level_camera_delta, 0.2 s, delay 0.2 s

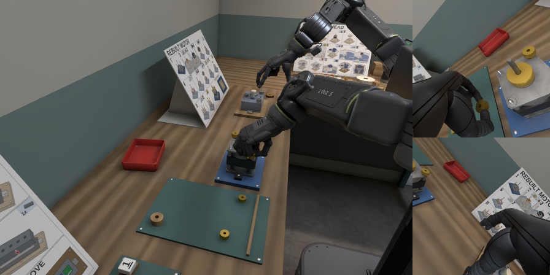R 231 309 862, 0 100 0, -100 0 10, 81, tips 13 -11 103, 20 88 105, 6 90 105, -8 34 56, -18 33 50. L 115 382 550, -1 100 0, 100 1 -2, 7, tips 15 -25 90, 15 -51 92, 6 -38 53, -8 -35 47, -18 -35 43. Base. Camera 482, 1 51 86, 100 -2 0

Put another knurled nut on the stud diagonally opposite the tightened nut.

R500500500500500500500i500501500m500500500r500500500l500500499 L515492538500500500493t500493497i502508496m500500500r499499500l500500500 B500500500
